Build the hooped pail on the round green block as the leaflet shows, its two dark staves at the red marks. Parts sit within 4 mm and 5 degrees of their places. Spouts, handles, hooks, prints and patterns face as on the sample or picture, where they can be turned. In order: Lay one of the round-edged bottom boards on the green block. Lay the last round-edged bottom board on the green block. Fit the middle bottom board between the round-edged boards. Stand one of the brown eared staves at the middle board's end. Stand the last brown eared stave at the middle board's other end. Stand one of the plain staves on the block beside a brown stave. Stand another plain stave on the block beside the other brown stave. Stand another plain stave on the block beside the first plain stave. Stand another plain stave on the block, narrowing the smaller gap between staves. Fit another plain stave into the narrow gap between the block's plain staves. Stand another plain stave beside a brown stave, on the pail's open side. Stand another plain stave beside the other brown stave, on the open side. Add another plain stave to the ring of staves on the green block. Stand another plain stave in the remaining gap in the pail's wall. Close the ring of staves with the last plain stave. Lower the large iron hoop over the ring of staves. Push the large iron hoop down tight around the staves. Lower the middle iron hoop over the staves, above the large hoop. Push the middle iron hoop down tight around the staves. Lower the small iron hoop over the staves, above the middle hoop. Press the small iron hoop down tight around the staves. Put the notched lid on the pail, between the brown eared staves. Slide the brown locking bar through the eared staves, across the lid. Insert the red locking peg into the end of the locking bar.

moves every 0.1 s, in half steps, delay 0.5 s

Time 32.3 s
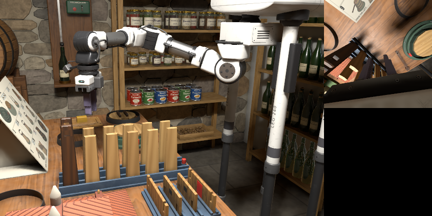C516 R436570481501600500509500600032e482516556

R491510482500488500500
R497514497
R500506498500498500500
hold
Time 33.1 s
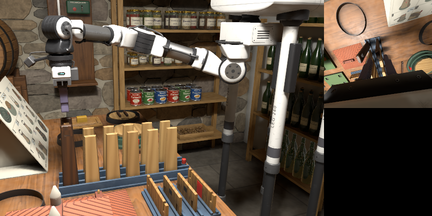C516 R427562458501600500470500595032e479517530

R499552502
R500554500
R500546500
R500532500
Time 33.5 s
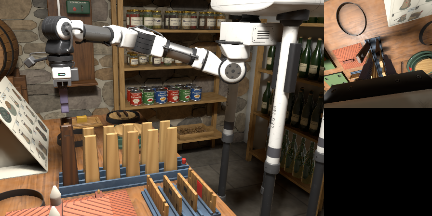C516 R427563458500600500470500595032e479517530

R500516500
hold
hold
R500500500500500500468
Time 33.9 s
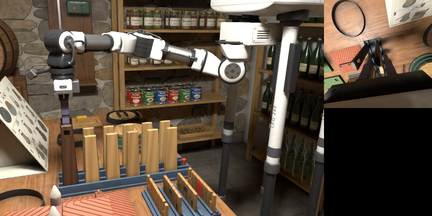C516 R427573458500600499470500595032e478522533

hold
hold
hold
hold
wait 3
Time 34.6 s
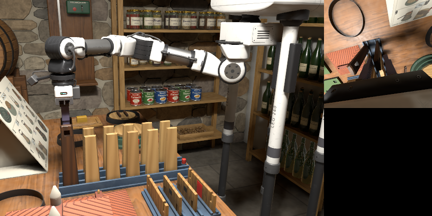C516 R426575458499600499470501595032e477523533

hold
hold
R500476500
R499452504
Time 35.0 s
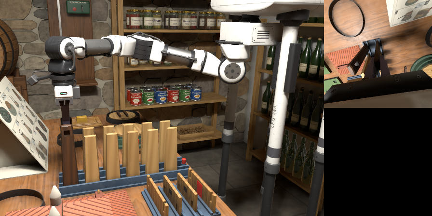C516 R426575458499600499470501595012e477523533

R499436515
R500442533
R499462570
R496482604502500500500
R499492630
R504494635502498500500e524498616
R510494635
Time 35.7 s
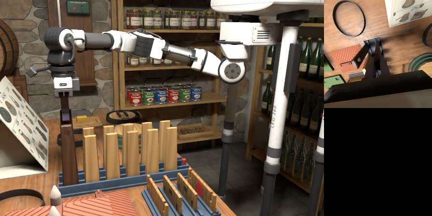C516 R426566460499600499470501595012e479518535

R516496634
R520494635
R526494634502498500500
R532494632
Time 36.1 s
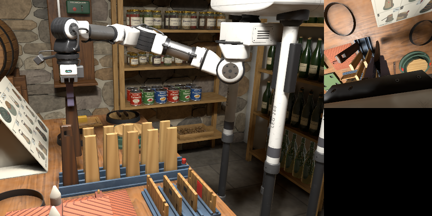C516 R426562481499600500470500595012e482515555

R537494629
R543494627
R549494626
R555496625502498500500
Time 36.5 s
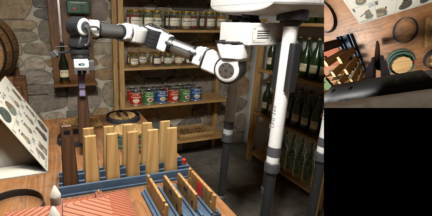C516 R430561508499600501469499595012e492515578

R558496622502498501500
R564496618
R565498614e598516563
R556512594
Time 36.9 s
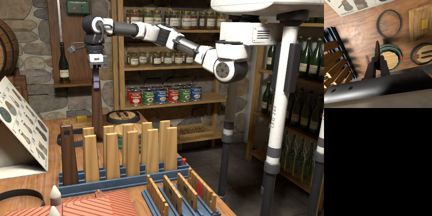C516 R438560535498600501468498595012e507515597

R541528568
R523536534502498500500
R509532512
R500520502
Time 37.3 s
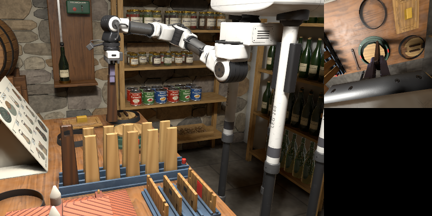C516 R450560559497600502467497594012e527516611

hold
hold
hold
hold
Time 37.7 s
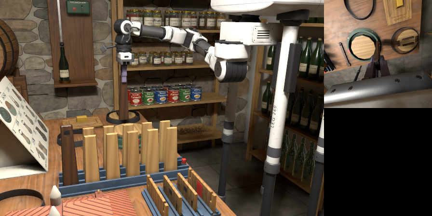C516 R457565571497600503466496594012e535520616

R503500489
R505502480
R507506478502500500500
R506514482504500499500
R505522486504500501500
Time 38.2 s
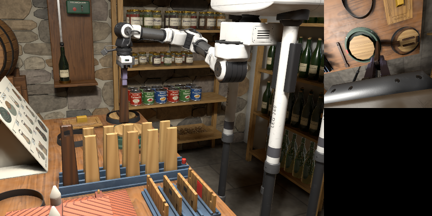C516 R457567571498600503466496594012e535521616

R503526489507500502500
R505524488507500502500
R505522486509500504500
R505518486509500504500
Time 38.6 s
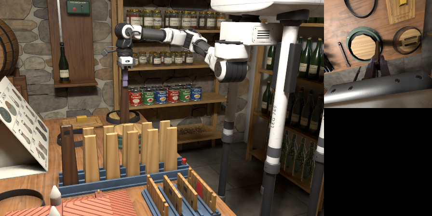C516 R458568568498600504466495594012e534520616

R503514489507500502500
R502506493504500501500
R501502498
hold
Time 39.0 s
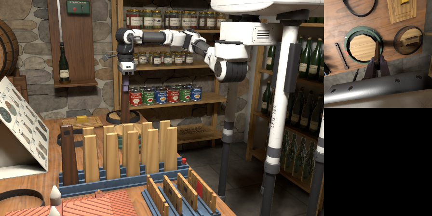C516 R459573565496599509467490594012e533521615

hold
R500500500500500500512
hold
hold
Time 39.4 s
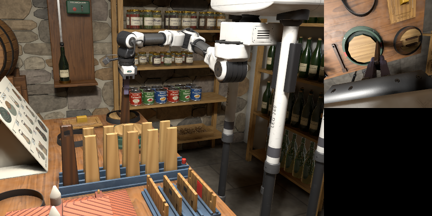C516 R460575564494599513467485593012e532520615

hold
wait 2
R502486500
R503464495
R502442489
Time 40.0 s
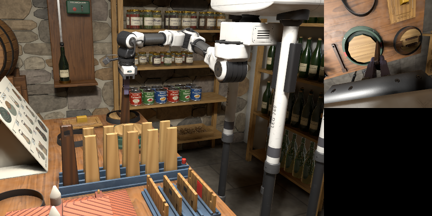C516 R460575564494599513467485593022e532520615

R500432482498500499500
R492442457498500499508
R481468420498500499500
R473488387498502499500
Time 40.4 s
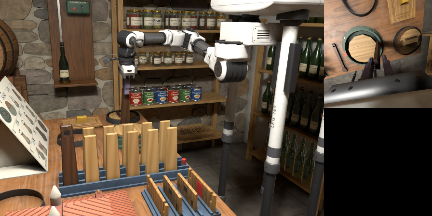C516 R460572563494599513467485593024e532518614

R469498372495502497500
R467498366
R467498366496500499500
R469498363496502499500
